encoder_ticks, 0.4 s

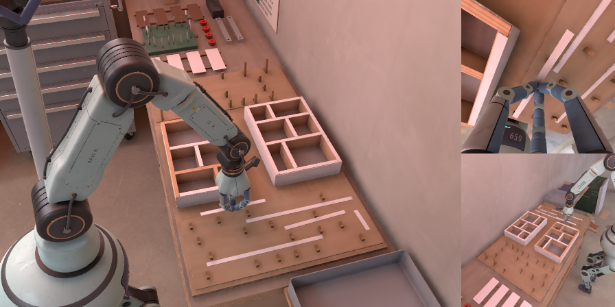R joints -9 20 120 -6 32 104, 396 59 70, 1 -3 -100, 0 -100 3, 2, tips 0 -10 148, 7 5 146, -6 5 147. Torso joints 274. Base. Camera 197 -683 1079, 17 67 -72, 97 -25 0
1942,2273,3415,1978,2412,3234,2,0,-10,148,7,5,146,-6,5,147,274,0,0,2048

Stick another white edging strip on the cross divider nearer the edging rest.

1817,2221,3404,1979,2485,3361,0,0,-3,144,2,1,143,0,0,143,274,0,0,2048
